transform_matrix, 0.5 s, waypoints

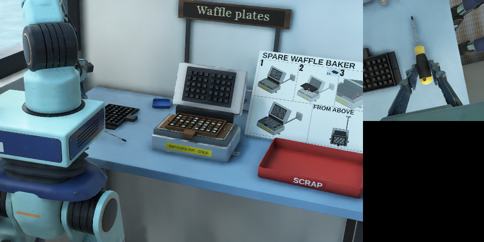R 401 104 73, -2 -21 -98, -100 7 0, 32. Base. Camera -1012 -571 713, 90 22 -39, 25 -97 4
matrix: -0.068 -0.997 -0.019 0.401 -0.975 0.071 -0.212 0.104 0.213 0.004 -0.977 0.073; gripper: 0.032
base: 0.000 0.000 0.000

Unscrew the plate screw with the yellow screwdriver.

matrix: -0.229 -0.970 0.083 0.412 -0.894 0.243 0.376 0.069 -0.385 0.012 -0.923 0.160; gripper: 0.027
